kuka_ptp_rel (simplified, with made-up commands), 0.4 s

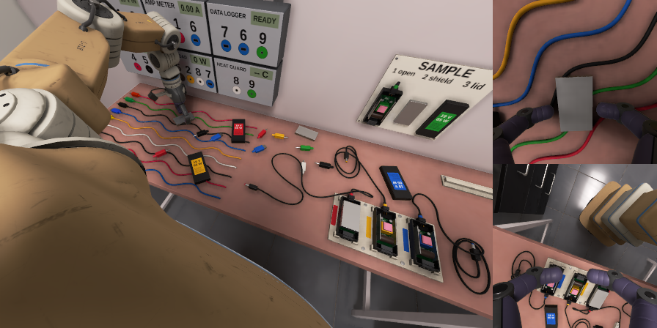R joints 135 36 -112 132 -70 30 55, 290 -234 206, 0 0 -100, -64 77 0, 27, tips 0 -22 130, 0 21 130. L joints 96 62 -127 52 -65 21 -22, 349 632 9, 0 0 -100, 27 96 0, 49, tips 0 33 131, 0 -32 131. Torso joints 603. Base. Head 42 54. Camera 71 51 526, 43 39 -81, 67 -74 0

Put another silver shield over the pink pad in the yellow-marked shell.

R: GRIP(26.8)
L: PTP_REL {A1 -1.03, A2 -0.25, A3 0.22, A4 -0.29, A5 0.80, A6 0.14, A7 0.31}
L: GRIP(49.1)
